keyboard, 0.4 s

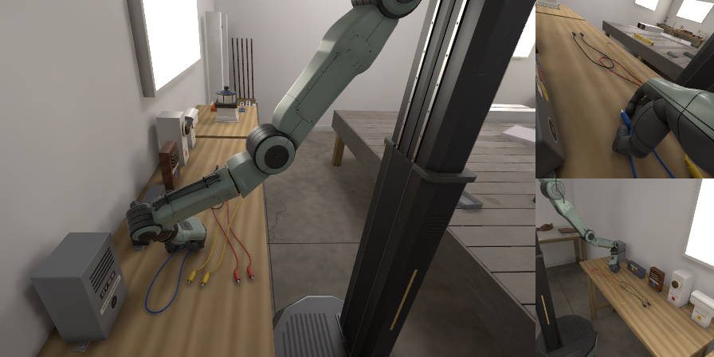R -238 629 676, -21 94 26, 78 0 63, 17, tips 23 31 128, 23 82 130, 8 53 89, -14 49 80. Base. Camera 627, 2 49 87, 100 -4 0

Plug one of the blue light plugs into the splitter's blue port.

> r3 x3 thumb 0 5 -1 index 0 -4 0
